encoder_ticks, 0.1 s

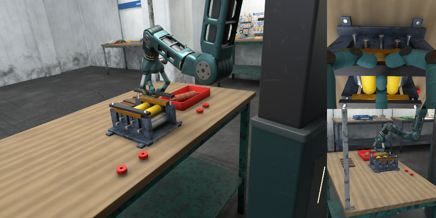R joints -6 4 114 -14 -80 -161, 452 14 128, 0 0 -100, -97 26 0, 22, tips 0 -16 133, 13 8 134, -23 13 137. Torso joints 823. Base. Camera -323 510 411, 77 -53 -36, -59 -80 -9
1978,2090,3344,1892,1139,215,22,0,-16,133,13,8,134,-23,13,137,823,0,0,2048

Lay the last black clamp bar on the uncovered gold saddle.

1977,2090,3342,1888,1141,221,8,0,-12,130,2,1,124,-3,1,123,823,0,0,2048
